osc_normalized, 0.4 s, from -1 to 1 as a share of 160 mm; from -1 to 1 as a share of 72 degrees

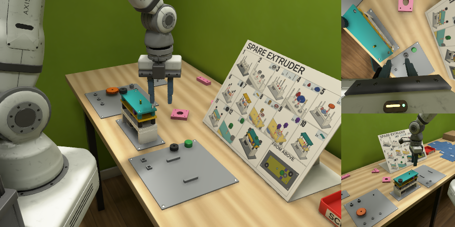R 352 -242 150, 0 -1 -100, 9 -100 1, 38. Base. Camera -485 -404 568, 87 14 -48, 16 -99 0

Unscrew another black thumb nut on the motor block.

[0.267, 0.371, 0.006, -0.002, -0.001, -0.232, 0.31, 0.000, 0.000, 0.000]
